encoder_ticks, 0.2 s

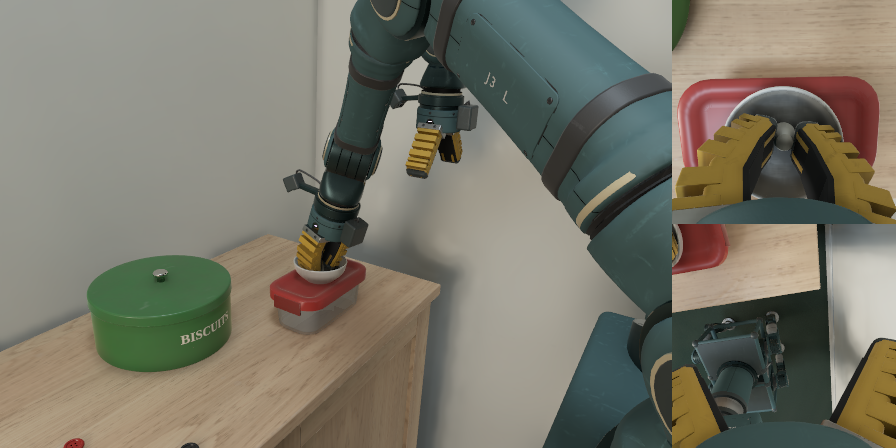R joints -2 14 -13 114 -21 51 3, 465 -300 1033, 0 0 -100, 0 -100 0, 87. L joints -35 61 -4 87 -40 32 54, 582 -149 893, 30 -5 -95, -17 -98 0, 14. Torso joints 97. Camera 130 497 1248, 51 -78 -35, -83 -56 3
2024,2207,1898,3345,1805,2626,2081,87,1646,2746,2001,3033,1598,2416,2665,14,97

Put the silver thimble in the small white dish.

2023,2206,1898,3346,1805,2626,2081,87,1645,2737,2003,3037,1599,2421,2663,21,97
